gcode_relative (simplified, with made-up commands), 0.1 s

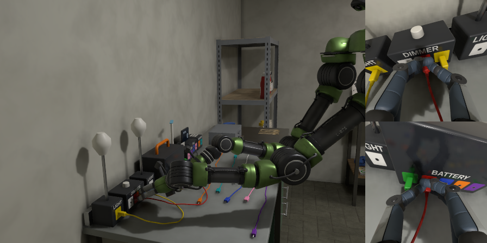R 774 15 45, 83 -24 -50, -12 -96 26, 0, tips 0 -8 144, 12 -4 141, -12 12 147. L 865 236 46, 86 -19 -48, -35 -90 -27, 0, tips 0 9 144, 12 5 141, -12 -11 146. Base. Camera 544 1237 526, 16 -97 -20, -99 -15 -4

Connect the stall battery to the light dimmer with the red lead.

T1 G91 G1 X2.2 Y-0.6 Z-0.5
T1 M100 (thumb) 0.0 3.2 -3.2
T1 M100 (index) 0.0 -2.5 -2.4
T1 M100 (middle) 0.0 -2.0 -3.1
T2 G91 G1 X1.2 Y-1.2 Z-0.3
T2 M100 (thumb) 0.0 -3.3 -3.2
T2 M100 (index) 0.0 2.7 -2.1
T2 M100 (middle) 0.0 2.9 -3.0
M100 (base) -0.3 0.1 0.0
